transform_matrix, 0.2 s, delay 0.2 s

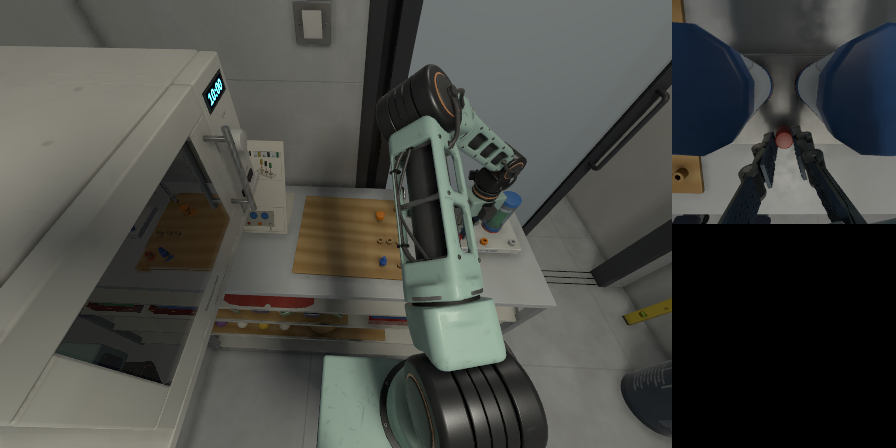R 502 -214 73, 0 0 -100, 27 -96 0, 22. Base. Camera -6 139 761, 61 3 -79, 5 -100 0
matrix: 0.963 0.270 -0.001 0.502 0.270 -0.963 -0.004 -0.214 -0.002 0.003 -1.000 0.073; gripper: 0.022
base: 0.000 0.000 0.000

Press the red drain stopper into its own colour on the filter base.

matrix: 0.963 0.271 0.000 0.502 0.271 -0.963 -0.005 -0.214 -0.002 0.005 -1.000 0.065; gripper: 0.000
